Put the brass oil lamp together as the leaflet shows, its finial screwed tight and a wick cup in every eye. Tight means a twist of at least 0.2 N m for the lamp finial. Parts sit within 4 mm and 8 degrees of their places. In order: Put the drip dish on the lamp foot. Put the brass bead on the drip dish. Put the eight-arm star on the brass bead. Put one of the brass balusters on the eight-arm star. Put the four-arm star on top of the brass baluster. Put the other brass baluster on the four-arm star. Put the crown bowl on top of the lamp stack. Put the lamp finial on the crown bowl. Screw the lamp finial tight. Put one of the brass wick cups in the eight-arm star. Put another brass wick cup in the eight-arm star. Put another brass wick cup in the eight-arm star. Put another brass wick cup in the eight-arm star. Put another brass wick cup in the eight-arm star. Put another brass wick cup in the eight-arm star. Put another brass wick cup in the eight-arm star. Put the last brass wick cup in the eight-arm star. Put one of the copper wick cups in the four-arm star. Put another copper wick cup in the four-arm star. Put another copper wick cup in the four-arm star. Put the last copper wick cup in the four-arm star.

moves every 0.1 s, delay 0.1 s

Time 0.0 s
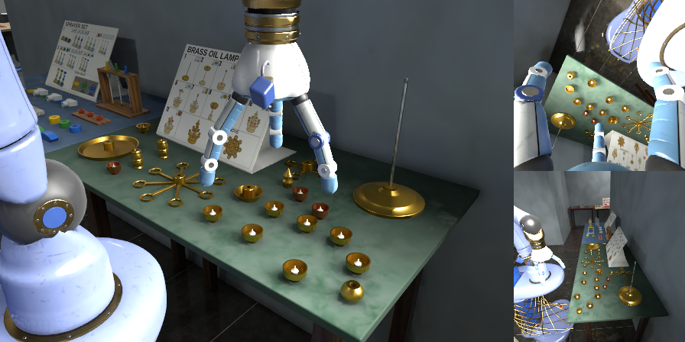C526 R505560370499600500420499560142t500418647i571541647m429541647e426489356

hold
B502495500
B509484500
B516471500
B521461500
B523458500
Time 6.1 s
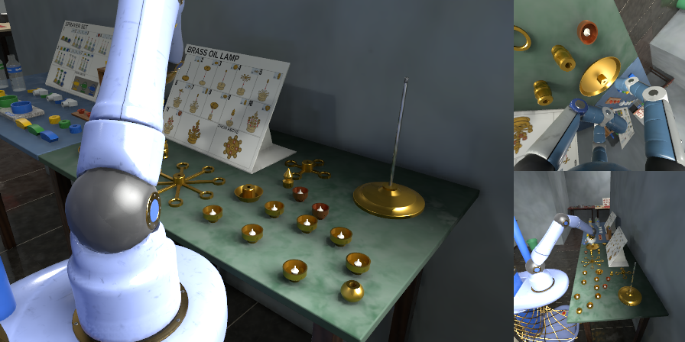C526 R415599515443576531434435538049t500528602i530517647m470517647e463510423

R469520540503500503500
R473521533503500503500
R480520524
R486519516
R491515509
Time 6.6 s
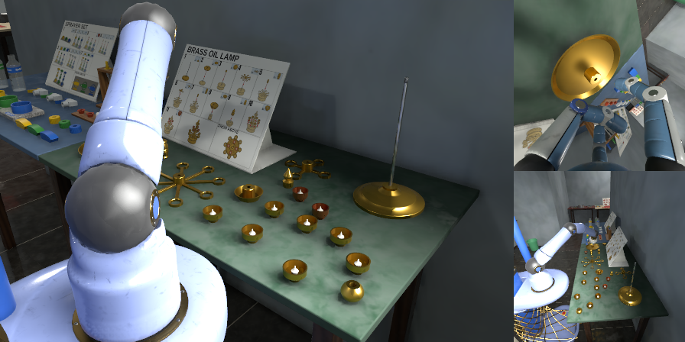C526 R400609532439572533437431535049t500528602i530517647m470517647e456530438

R496510505
R498505502
hold
hold
hold
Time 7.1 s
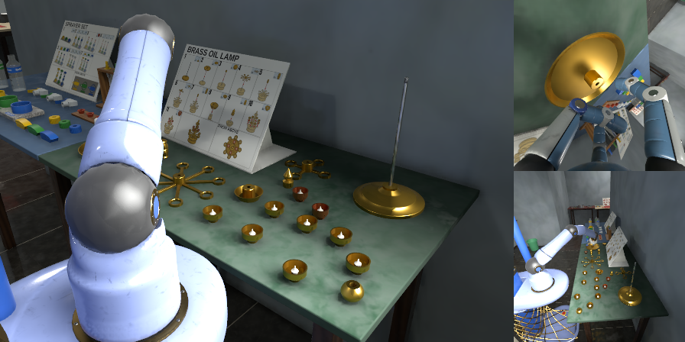C526 R398613534439572534437431535049t500528602i530517647m470517647e454534441

hold
hold
R501499500
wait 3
R501504501e496502501
R501508501
R499515503
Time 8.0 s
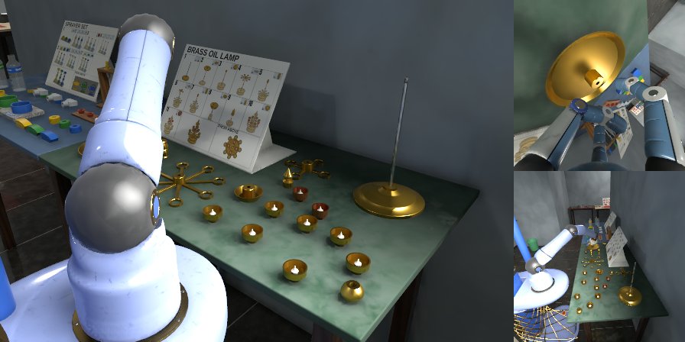C526 R399614534439572534437430535049t500528602i530517647m470517647e453535441

R497519504
R495519503
R495515502
R497510502
R498507502
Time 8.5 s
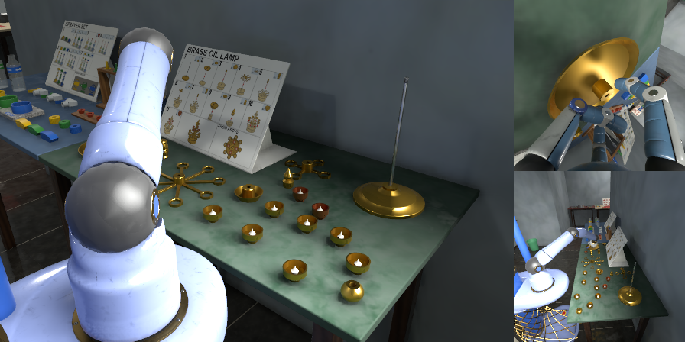C526 R397622536439572534437431535049t500528602i530517647m470517647e452541444

R499503501
hold
hold
hold
Ri492495499m508495499
Ri490495502m510495502
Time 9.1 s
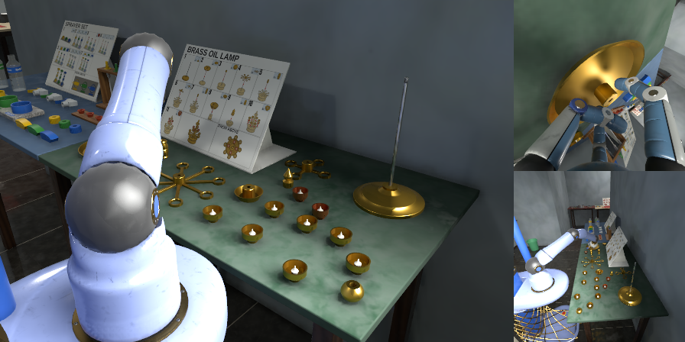C526 R396624536439572534437430535049t500528602i530517647m470517647e452543444

Ri490495502m510495502
Ri489494500m511494500
Ri487492497m513492497
Ri485492496m515491496
Rm515492495
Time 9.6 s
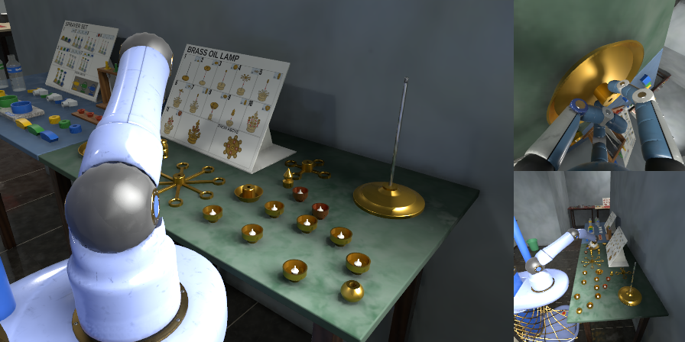C526 R396624536439572534437430535033t500528602i520511649m480511649e452543444

Ri486495496m514494495
hold
Ri486496495
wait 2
R501496499
R501489499
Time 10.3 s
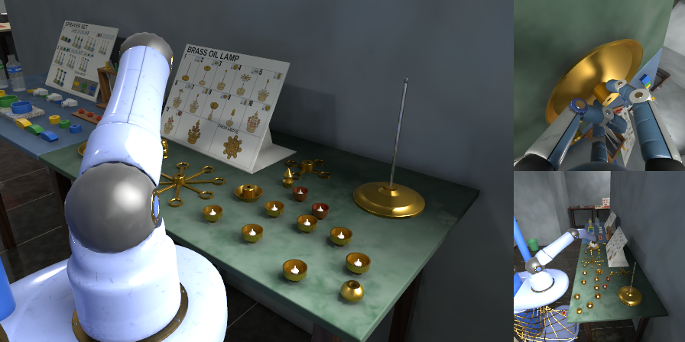C526 R396624536439572534437430535032t500528602i520509650m481509650e452542444

R503476499
R507466497
R520462491500501500500
R534462485500502500500
R545465481500504500500
